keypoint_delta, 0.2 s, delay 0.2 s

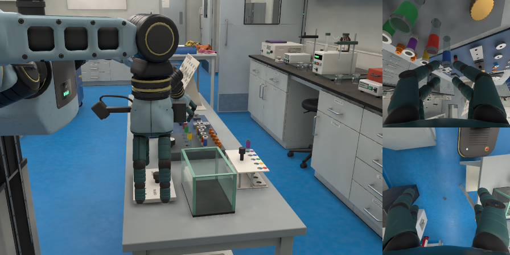R -61 261 533, 0 100 0, -6 0 100, 112, tips 19 -66 131, 19 66 131, -19 66 131, -19 -66 131. L -25 422 1418, 21 81 55, -93 0 36, 23, tips 19 20 131, 19 -20 131, -19 -20 131, -19 20 131. Base. Camera 540, 0 32 95, 100 0 0

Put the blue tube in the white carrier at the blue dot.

R500500500 L500506499503501499495501502t500500500i500500500m500500500r500500500
